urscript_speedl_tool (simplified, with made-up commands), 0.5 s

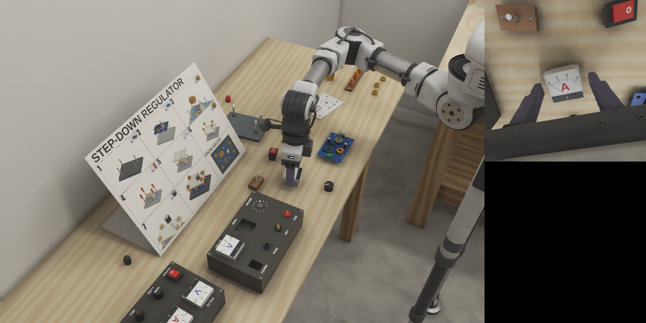R 105 894 876, 0 100 -1, 27 1 96, 68. Base. Camera 930, -3 70 72, 100 4 0

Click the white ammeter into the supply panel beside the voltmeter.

speedl(in_tool([0.000, 0.000, 0.001, 0.00, 0.00, -0.02]), a=5)
rq_move(170)
set_base([0.000, 0.000, 0.000])
